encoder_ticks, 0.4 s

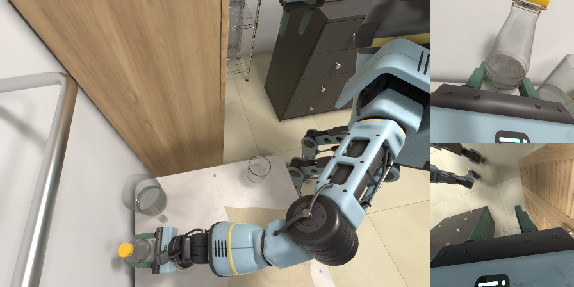R joints 155 1 -97 93 -52 84 136, 366 75 381, 0 -1 -100, 76 65 0, 52. L joints 35 86 -57 63 -64 -30 -3, 428 845 97, 79 56 -24, 58 -82 1, 60. Torso joints 409. Camera 218 721 750, 29 -40 -87, -83 -55 -2
3812,2060,945,3103,1460,3004,3598,52,2449,3021,1402,2769,1321,1705,2019,60,409

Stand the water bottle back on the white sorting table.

3811,2059,945,3102,1460,3005,3597,52,2450,3018,1402,2764,1317,1707,2021,94,409
